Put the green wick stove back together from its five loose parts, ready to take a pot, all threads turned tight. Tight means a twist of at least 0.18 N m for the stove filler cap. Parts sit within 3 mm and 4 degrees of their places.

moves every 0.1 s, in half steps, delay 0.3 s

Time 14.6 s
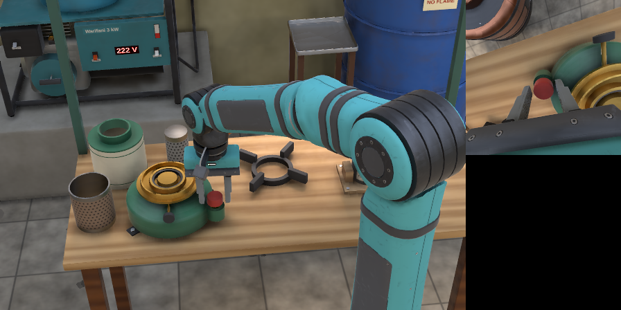C538 R477757535500600500401500488044

R502498498500372500500
R502498500500372500500
R500498500500372502500
R500498498500372502500
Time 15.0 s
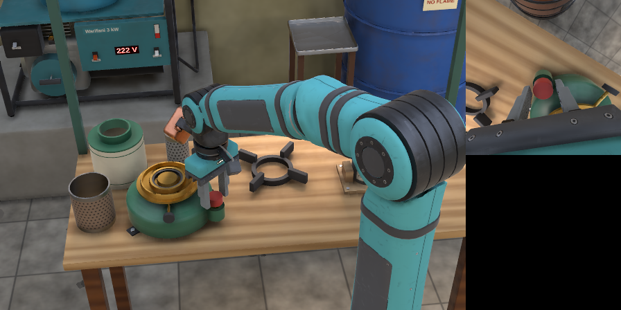C538 R477757535500600500438500421044

R500498498500372500500
R502498498500372500500
R502498500500372500500
R502498500498370500500
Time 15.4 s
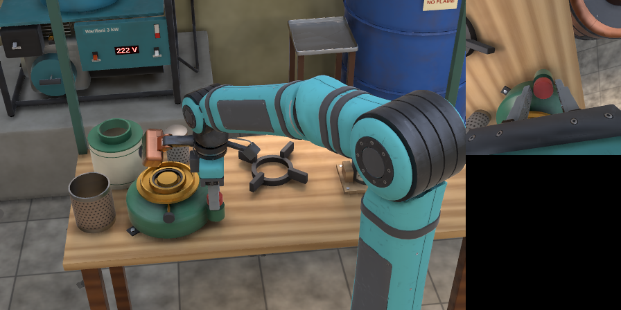C538 R477757535500600500511500401044

R500498498500370500500
R500498498500372500500
R500498498500372500500
R502498498500372500500
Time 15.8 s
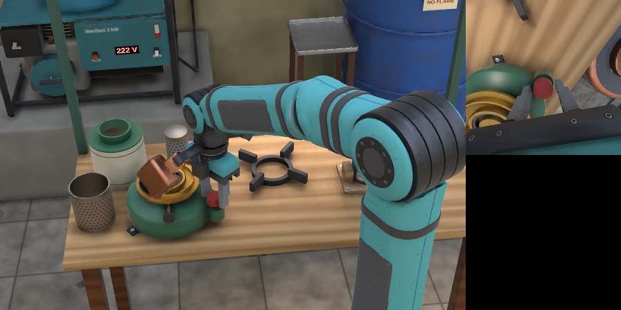C538 R477757535500600500578500438044

R500498500500378498500
R502498500500414498500
hold
hold
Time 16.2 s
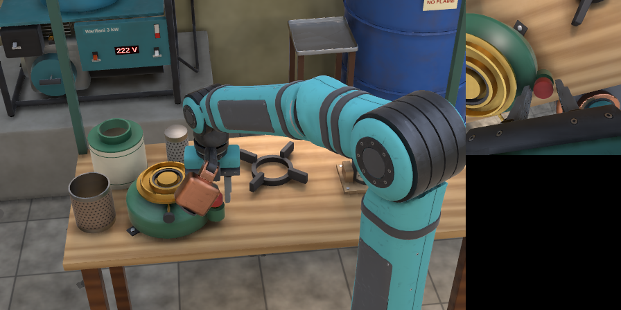C538 R477757535499600500599501511044

R500498498500500500460
R500498498500500500460
R500498498500500500467
hold
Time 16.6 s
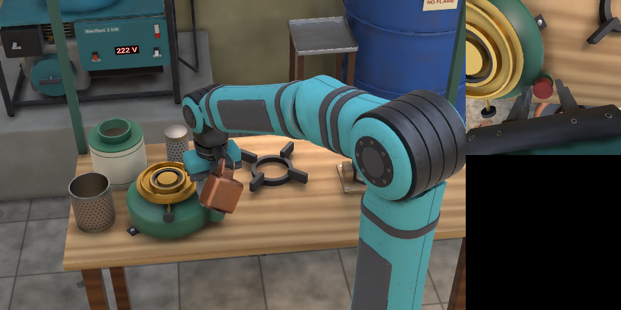C538 R477757536500600500592500538042

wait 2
R500498498500544502500
R500498498500588502500
R500498498500622500500
R500498498500628500500
R500498498500628502500
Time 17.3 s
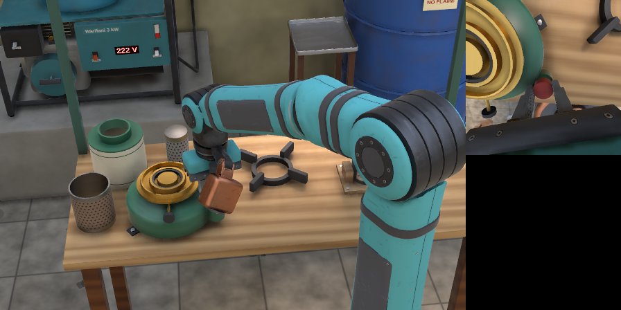C538 R477757535500600500594500534033

R500498498500630502500
R500498498500630500500
R500498498500630500500
R500498498500628500500
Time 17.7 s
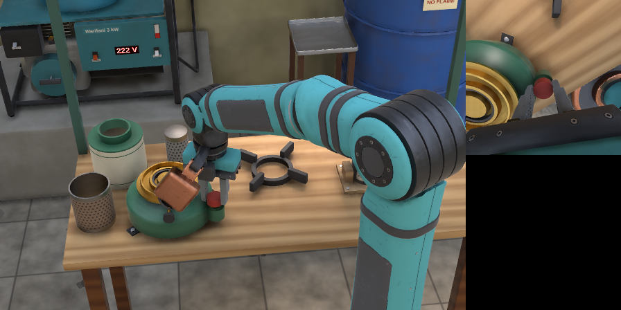C538 R477757535500600500592500460033

R500498498500628500500
R500498498500628500500
R500498498500630500500
R500498498500630500500
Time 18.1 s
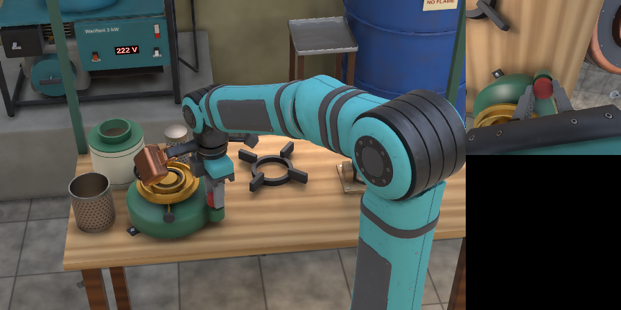C538 R477757535500600500537500407033

R500498498500630500500
R500498498500628500500
R500498498500628500500
R500498498500628500500
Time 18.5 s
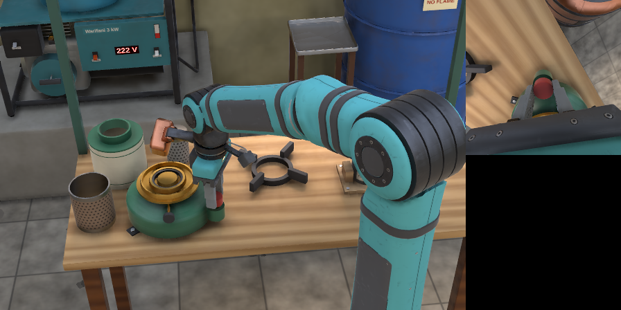C538 R477757535500600500460500408033

R500498498500630500500
R500498498500630500500
R500498498500630500500
R500498498500628500500
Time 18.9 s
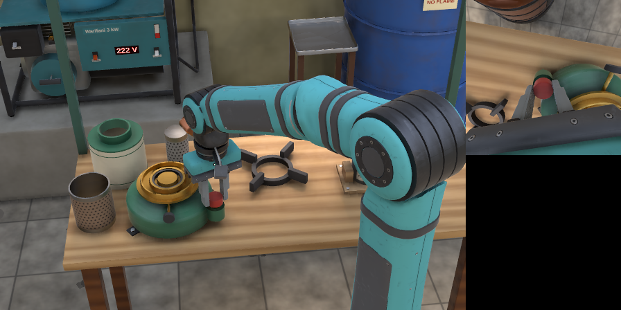C538 R477757535500600500407500463033

R500498498500628500500
R500498498500628500500
R500498498498630500500
R500498498498630500500
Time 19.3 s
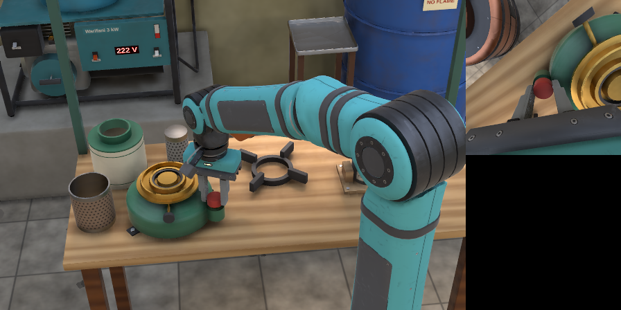C538 R477757535500600500408500540033

R500498498500630500500
R500498498500628500500
R500498498500626500500
R500498498500606500500
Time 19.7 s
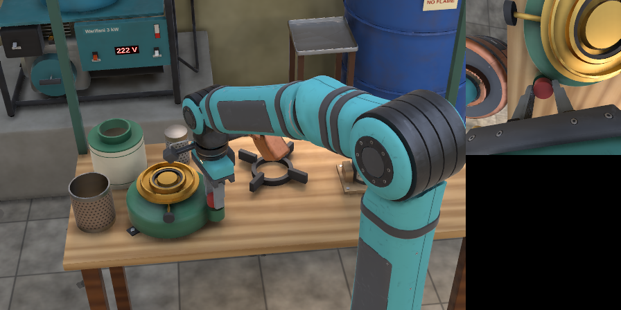C538 R477757535500600500463500593033

R500498498500584502500
R500498498500566502500
R500498498500558500500
R500498498500540500500
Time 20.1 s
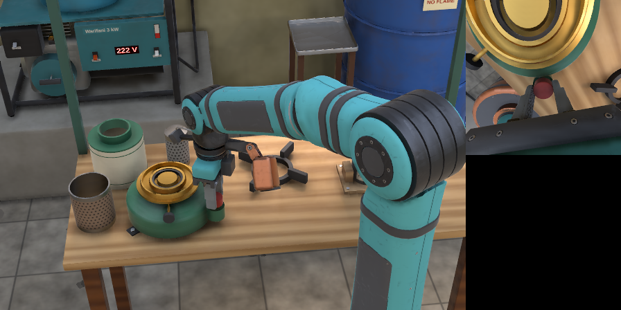C538 R477757535500600500537500593033

hold
hold
hold
R500498498500500500511
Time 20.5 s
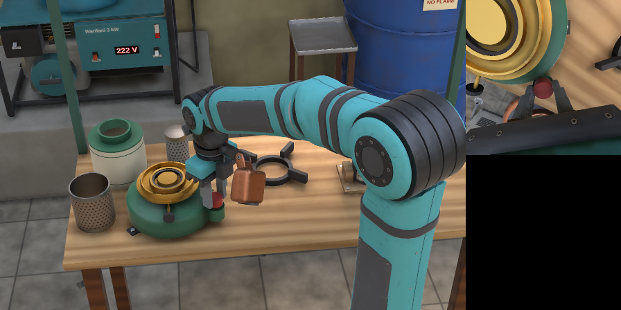C538 R477757535500600500568500574033

hold
hold
hold
R502498498500494502500
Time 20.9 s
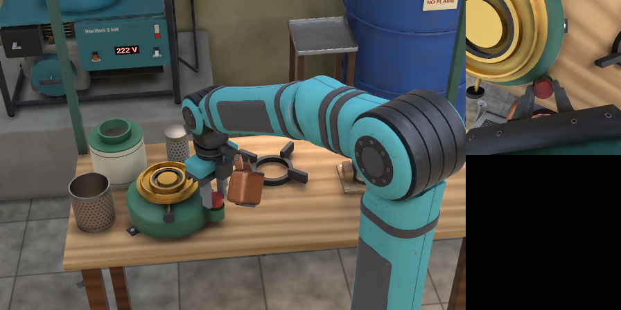C538 R477757535500600500569500572041

R502498498500462500500
R502498498500424500500
R500498500500394500500
R500498500500392500500
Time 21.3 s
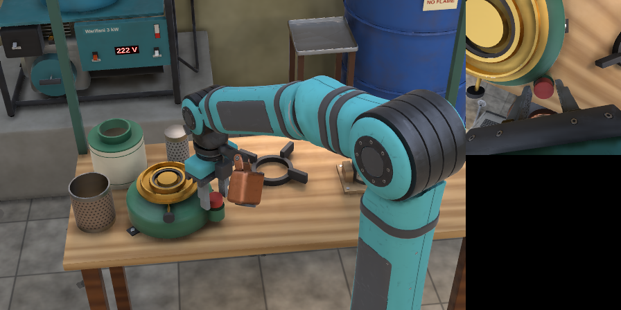C538 R477757535500600500568500573044

R500498500500422500500
R502498498
hold
R502498498500500500460
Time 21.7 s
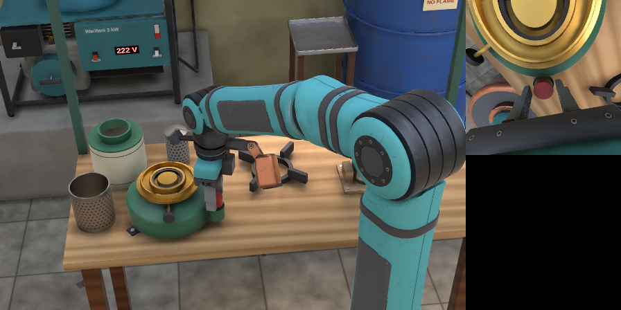C538 R477757535500600500516500599044

R500498498500500500460
R500498500500500500465
R500498498
hold
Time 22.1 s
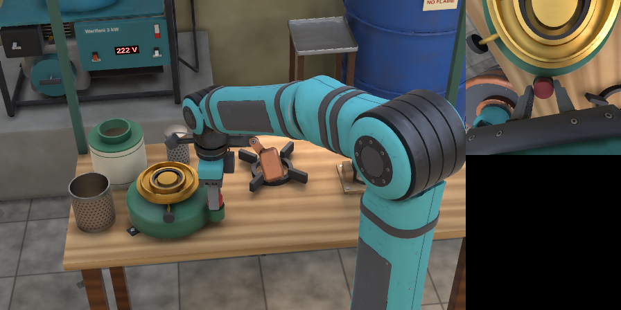C538 R477757535500600500506500600033

hold
R500498498500528500500
R500498498500554500500
R500498498500566500500
R500498498500556500500
R500498498502542500500
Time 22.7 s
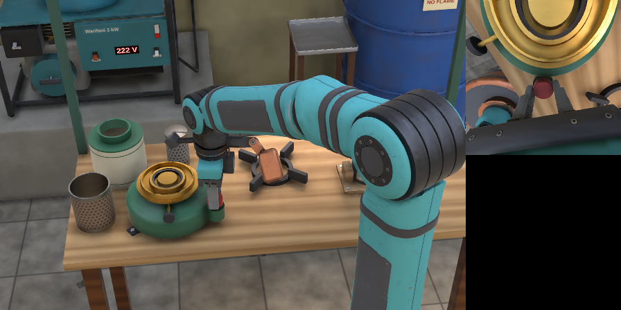C538 R477757535500600500513500599033

R500498498502530500500
R502498498500520500500
hold
hold
